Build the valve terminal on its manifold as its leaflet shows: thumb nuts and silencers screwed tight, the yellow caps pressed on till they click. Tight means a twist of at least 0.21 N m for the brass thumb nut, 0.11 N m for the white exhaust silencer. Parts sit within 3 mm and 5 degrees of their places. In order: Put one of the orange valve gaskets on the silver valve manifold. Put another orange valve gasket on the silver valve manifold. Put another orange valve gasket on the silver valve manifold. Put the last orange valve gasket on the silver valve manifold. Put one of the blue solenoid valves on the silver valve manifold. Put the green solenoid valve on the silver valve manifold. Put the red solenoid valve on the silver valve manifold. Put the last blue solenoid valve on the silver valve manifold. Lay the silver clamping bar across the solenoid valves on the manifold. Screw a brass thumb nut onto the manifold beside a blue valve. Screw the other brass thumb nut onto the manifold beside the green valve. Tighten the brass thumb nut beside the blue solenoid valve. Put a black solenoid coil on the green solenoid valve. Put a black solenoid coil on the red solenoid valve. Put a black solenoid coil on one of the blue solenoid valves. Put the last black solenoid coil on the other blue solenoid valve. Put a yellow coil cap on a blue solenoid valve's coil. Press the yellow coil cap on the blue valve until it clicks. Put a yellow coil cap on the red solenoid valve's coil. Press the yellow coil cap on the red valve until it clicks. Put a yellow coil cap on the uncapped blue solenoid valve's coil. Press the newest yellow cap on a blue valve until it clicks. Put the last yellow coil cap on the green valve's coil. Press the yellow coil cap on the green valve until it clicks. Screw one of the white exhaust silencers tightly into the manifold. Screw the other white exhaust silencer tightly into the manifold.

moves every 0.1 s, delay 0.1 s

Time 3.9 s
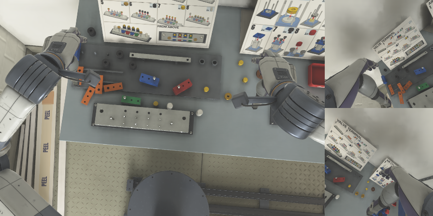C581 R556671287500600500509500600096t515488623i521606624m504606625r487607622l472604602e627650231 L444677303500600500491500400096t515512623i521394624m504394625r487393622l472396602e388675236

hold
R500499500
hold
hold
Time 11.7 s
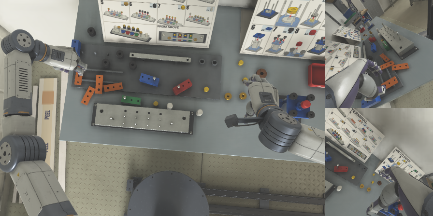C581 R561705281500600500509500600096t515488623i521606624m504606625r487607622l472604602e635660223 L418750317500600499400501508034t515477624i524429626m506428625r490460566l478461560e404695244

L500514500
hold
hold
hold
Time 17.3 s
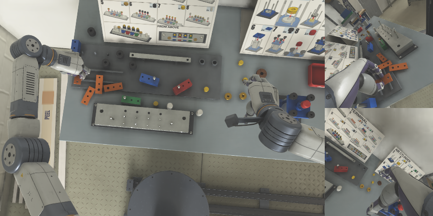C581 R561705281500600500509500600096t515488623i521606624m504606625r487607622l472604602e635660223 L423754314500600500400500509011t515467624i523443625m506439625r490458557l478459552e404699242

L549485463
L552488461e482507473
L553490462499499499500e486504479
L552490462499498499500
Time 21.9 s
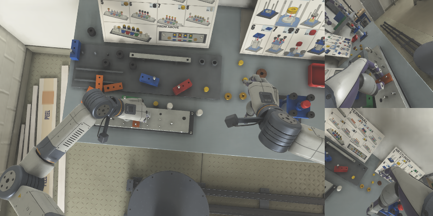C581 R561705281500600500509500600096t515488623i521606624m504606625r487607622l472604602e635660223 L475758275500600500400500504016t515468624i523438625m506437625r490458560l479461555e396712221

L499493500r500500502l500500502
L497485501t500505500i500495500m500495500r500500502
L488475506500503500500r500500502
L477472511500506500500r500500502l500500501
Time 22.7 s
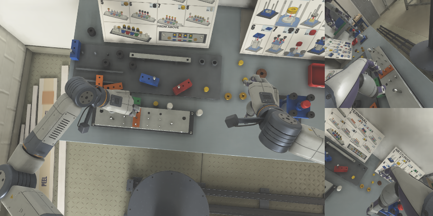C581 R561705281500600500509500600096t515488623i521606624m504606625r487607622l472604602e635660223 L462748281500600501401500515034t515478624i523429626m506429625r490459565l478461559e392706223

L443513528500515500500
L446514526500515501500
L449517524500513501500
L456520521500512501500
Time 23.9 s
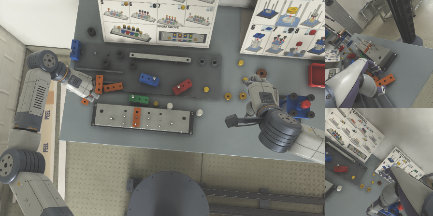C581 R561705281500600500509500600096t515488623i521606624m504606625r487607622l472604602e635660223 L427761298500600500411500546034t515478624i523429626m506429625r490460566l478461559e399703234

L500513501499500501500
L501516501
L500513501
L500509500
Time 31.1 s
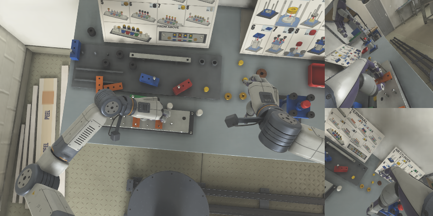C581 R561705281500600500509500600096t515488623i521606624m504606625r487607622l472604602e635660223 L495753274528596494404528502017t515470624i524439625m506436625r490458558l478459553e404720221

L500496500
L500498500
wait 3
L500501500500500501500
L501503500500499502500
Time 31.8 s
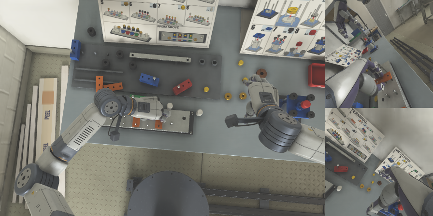C581 R561705281500600500509500600096t515488623i521606624m504606625r487607622l472604602e635660223 L495752274528596494404528502017t515470624i524439625m506436625r490458558l478459553e404720221

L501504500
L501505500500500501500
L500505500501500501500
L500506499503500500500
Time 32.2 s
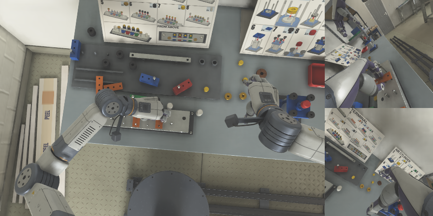C581 R561705281500600500509500600096t515488623i521606624m504606625r487607622l472604602e635660223 L495753274526596494403526501017t515470624i524439625m506436625r490458558l478459553e404720222

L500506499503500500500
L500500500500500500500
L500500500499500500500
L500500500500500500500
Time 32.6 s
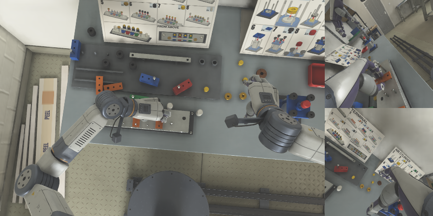C581 R561705281500600500509500600096t515488623i521606624m504606625r487607622l472604602e635660223 L495754274526597497403526502017t515469624i524439625m506436625r490458558l478459553e404720221

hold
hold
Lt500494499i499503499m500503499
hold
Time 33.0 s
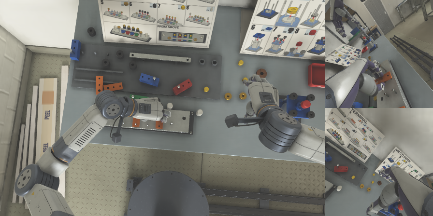C581 R561705281500600500509500600096t515488623i521606624m504606625r487607622l472604602e635660223 L495754274526597497403526502017t515470624i524439625m506436625r490458558l478459553e404720221

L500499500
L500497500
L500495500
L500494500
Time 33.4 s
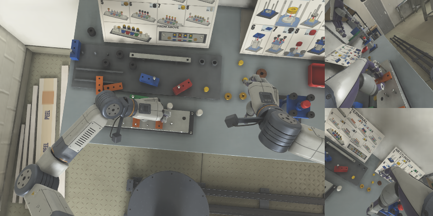C581 R561705281500600500509500600096t515488623i521606624m504606625r487607622l472604602e635660223 L495754274526597497403526502017t515469624i523439625m506436625r490458558l478459553e404720221

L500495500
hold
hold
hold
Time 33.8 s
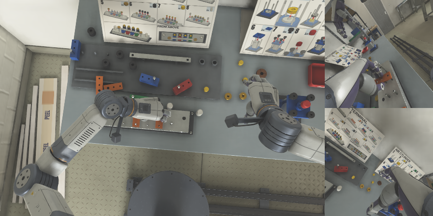C581 R561705281500600500509500600096t515488623i521606624m504606625r487607622l472604602e635660223 L495752274526597497403526502017t515469624i523439625m506436625r490458558l478459553e404720221

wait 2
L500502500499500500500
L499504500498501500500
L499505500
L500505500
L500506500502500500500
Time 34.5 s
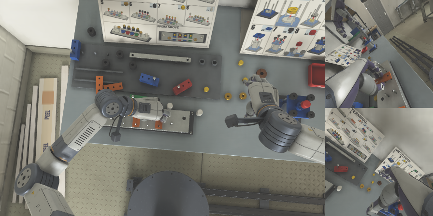C581 R561705281500600500509500600096t515488623i521606624m504606625r487607622l472604602e635660223 L495753274526596495403526502017t515469624i523439625m506436625r490458558l478459553e404720221

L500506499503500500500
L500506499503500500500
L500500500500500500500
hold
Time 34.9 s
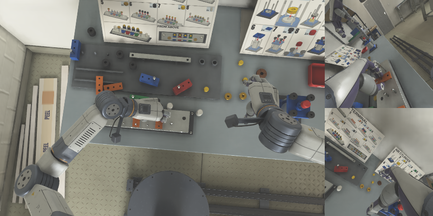C581 R561705281500600500509500600096t515488623i521606624m504606625r487607622l472604602e635660223 L495754274526596498404526503017t515469624i523439625m506435625r490458558l478459553e404721221

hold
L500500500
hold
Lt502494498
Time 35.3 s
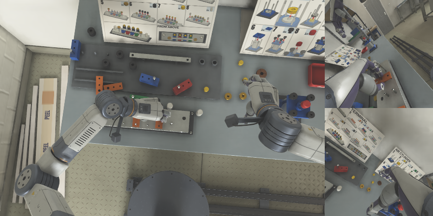C581 R561705281500600500509500600096t515488623i521606624m504606625r487607622l472604602e635660223 L495754274526596497404526503017t515469624i523439625m506435625r490458558l478459553e404721221

L500499500
L500497500501500500500
L500495500
L500494500
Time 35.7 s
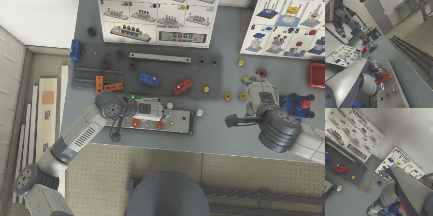C581 R561705281500600500509500600096t515488623i521606624m504606625r487607622l472604602e635660223 L495754274526596497404526503017t515469624i523439625m506435625r490458558l478459553e404720221

L500495500
hold
hold
hold
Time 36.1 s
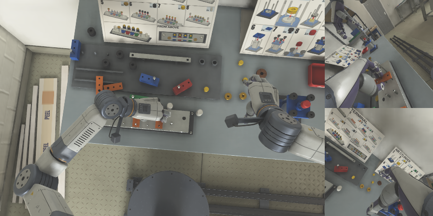C581 R561705281500600500509500600096t515488623i521606624m504606625r487607622l472604602e635660223 L495752274526597498404526503017t515469624i523439625m506435625r490458558l478459553e403720221

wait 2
L500501500499500499500
L500503501497500497500
L501504501496500496500
L501505501497500497500
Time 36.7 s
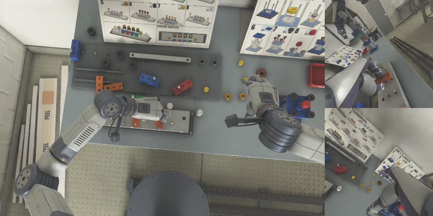C581 R561705281500600500509500600096t515488623i521606624m504606625r487607622l472604602e635660223 L495753274528596495404528502017t515469624i523439625m506435625r490458558l478459553e404720221

L500505501499501498500
L500506500
L500506500501500500500t501495499i500503499
L500506499503500500500
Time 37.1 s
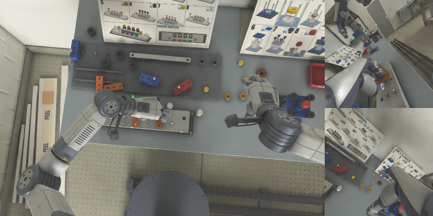C581 R561705281500600500509500600096t515488623i521606624m504606625r487607622l472604602e635660223 L495754275531595494405531503017t515469624i523439625m506435625r490458558l478459553e405721220

L499506499503500500500
L499506499
L500506500501500500500
L500507500
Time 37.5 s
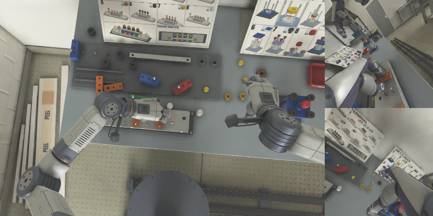C581 R561705281500600500509500600096t515488623i521606624m504606625r487607622l472604602e635660223 L495757274531595496405531503017t515469624i524438625m506435625r490458558l478459553e405722219

L500506500
L500500500
hold
hold
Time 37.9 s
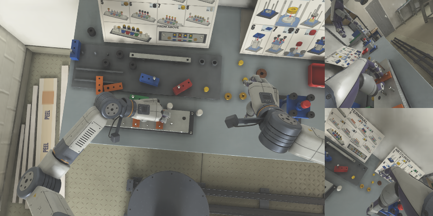C581 R561705281500600500509500600096t515488623i521606624m504606625r487607622l472604602e635660223 L495757274530595497405531504017t515468624i524438625m506435625r490458558l478459553e405722219

hold
hold
hold
L499500500t500497499m500503499
L499499500t500499500i500501500m500501500
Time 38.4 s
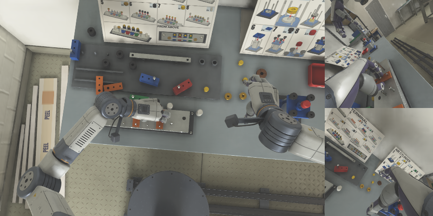C581 R561705281500600500509500600096t515488623i521606624m504606625r487607622l472604602e635660223 L495757275531595497405531504017t516468624i524438625m506435625r490458558l478459553e405722219

Lt500501500i500499500m500499500
Lt500503500i500497500m500497500
Li500497500
L500499500
L500493500500499500500t500503500
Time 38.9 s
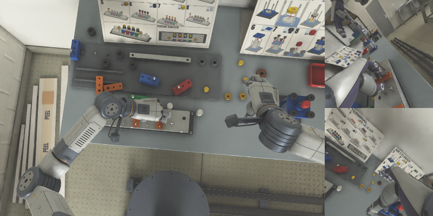C581 R561705281500600500509500600096t515488623i521606624m504606625r487607622l472604602e635660223 L495757274531595497405531504020t515469623i524436625m507433626r490458558l478459553e405722219

L498485501500498500500t500508501i500494500m500496500r500500501l500500501
L492473505499491501500r500502503l500501504
L485467509499483503500i500495500m500497500r501503504
L477472514498474504500r501503504l500500503
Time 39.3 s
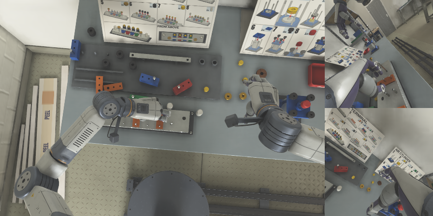C581 R561705281500600500509500600096t515488623i521606624m504606625r487607622l472604602e635660223 L494752275530595498405530500030t515475624i524431626m507429626r490458559l478459554e403720219

L472483517499468505500r500501503l501500502
L470495518499465504500
L470499519500464503500r500500502l500500502
L470502519500463502500r500500502
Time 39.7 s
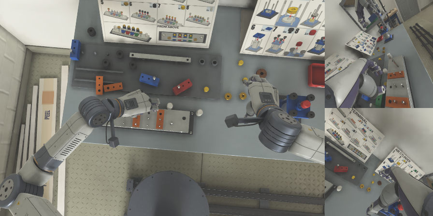C581 R561705281500600500509500600096t515488623i521606624m504606625r487607622l472604602e635660223 L484744281523597507411524463034t515477624i524429626m507428626r490461563l478460557e394714214

L470502519501463502500l500500501
L470503519502464501500r500499502l501501501e506517477
L470503519503464500500
L469503519503463499500
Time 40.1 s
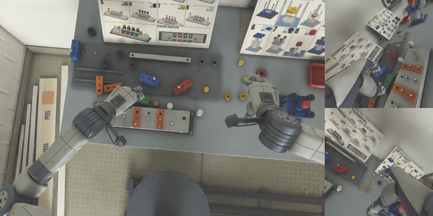C581 R561705281500600500509500600096t515488623i521606624m504606625r487607622l472604602e635660223 L472745289516597517437523426034t515477624i524429626m507428626r490461565l478460559e392716206

L469503519504463498500
L470506519505464497500
L471511518505465497500
L473522517505468496500
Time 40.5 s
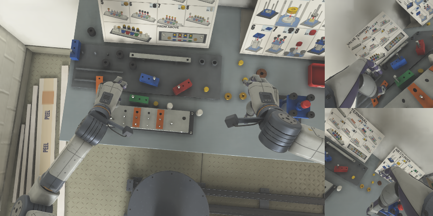C581 R561705281500600500509500600096t515488623i521606624m504606625r487607622l472604602e635660223 L460746297508596528479529407034t515477624i524429626m507428626r490460566l479461559e401727198

L477531514505473497500
L486533508503483498500
L494527503
L499516501500498500500
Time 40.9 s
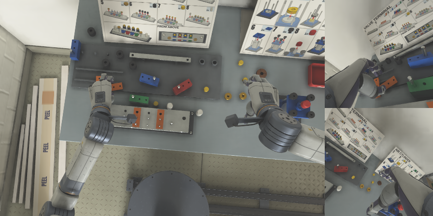C581 R561705281500600500509500600096t515488623i521606624m504606625r487607622l472604602e635660223 L451755302502594535514535407034t515477624i524429626m507428626r490460566l479461559e414737191

L501508500
hold
hold
hold
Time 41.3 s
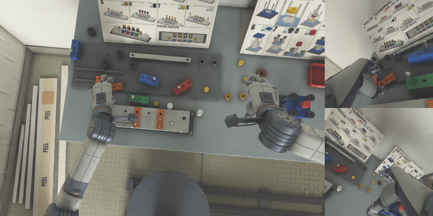C581 R561705281500600500509500600096t515488623i521606624m504606625r487607622l472604602e635660223 L451759303501593536516535408034t515477624i524429626m507428626r490460566l479461559e416739190

L500502502497500500500
L500504504494500499500
L500508506494500499500
L501512506496500499500
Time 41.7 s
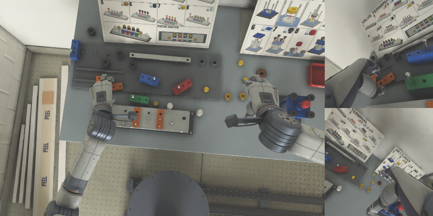C581 R561705281500600500509500600096t515488623i521606624m504606625r487607622l472604602e635660223 L451760303502595531516530406034t515477624i524429626m507428626r490460566l479461559e416738192

L501513504
L501509503
L500505502
L500502501
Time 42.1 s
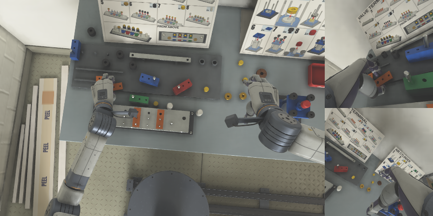C581 R561705281500600500509500600096t515488623i521606624m504606625r487607622l472604602e635660223 L451764305502596529516528405034t515477624i524429626m507428626r490460566l479461559e417739194

hold
Lt500495500i500506500m500506500
hold
Li500506500m500506500
Lt500496500i500506500m500506500
